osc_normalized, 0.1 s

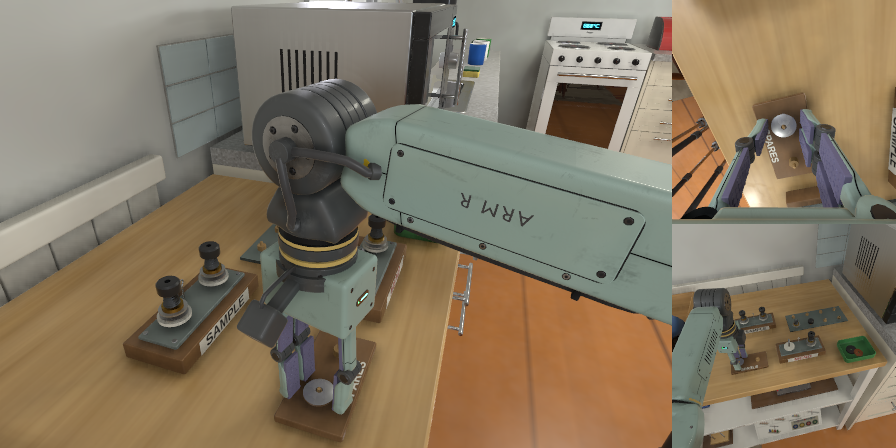R 708 261 33, 1 0 -100, 95 -31 1, 40. Camera 620 544 369, 22 -85 -48, -97 -26 1

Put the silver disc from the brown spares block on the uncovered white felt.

[0.000, 0.000, 0.000, 0.005, 0.005, 0.000, 0.60]
